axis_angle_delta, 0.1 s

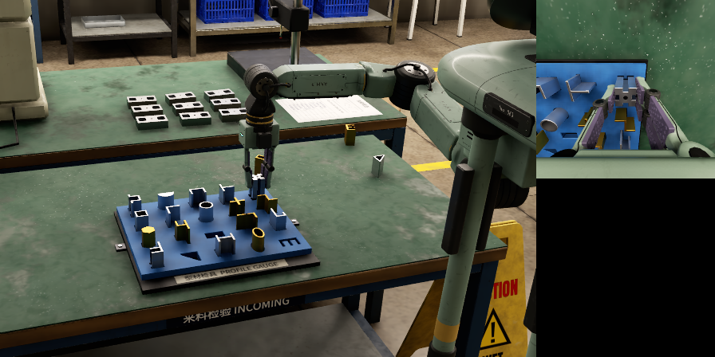R 638 353 61, 0 0 -100, 0 -100 0, 29. Base. Camera -870 901 851, 84 -32 -44, -34 -94 4

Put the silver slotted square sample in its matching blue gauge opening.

position: 0.0 0.0 -0.4; rotation: 0.76 0.64 -0.04 0.4; gripper: 1.9
base: 0.0 0.0 0.0
